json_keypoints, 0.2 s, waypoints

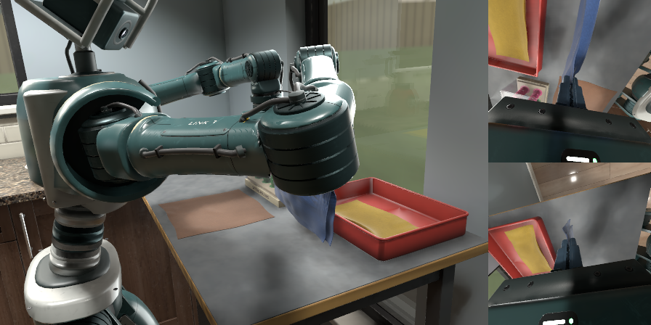R 388 -253 174, 6 0 -100, -100 -1 -6, 2. L 383 -68 172, 7 0 -100, -100 -2 -7, 3. Base. Camera 10 -812 406, 36 89 -27, 92 -39 -6
{"right": {"points": [380.9, -253.0, 293.7, 399.1, -252.4, 174.6, 376.8, -252.7, 173.2]}, "left": {"points": [374.6, -68.1, 292.0, 371.6, -67.8, 171.5, 394.2, -67.5, 173.1]}, "base": [0.0, 0.0, 0.000]}

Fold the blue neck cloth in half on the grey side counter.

{"right": {"points": [389.5, -251.0, 305.5, 408.9, -250.5, 186.7, 389.0, -250.8, 185.1]}, "left": {"points": [384.2, -66.6, 303.8, 384.8, -66.3, 183.4, 404.8, -66.0, 185.2]}}
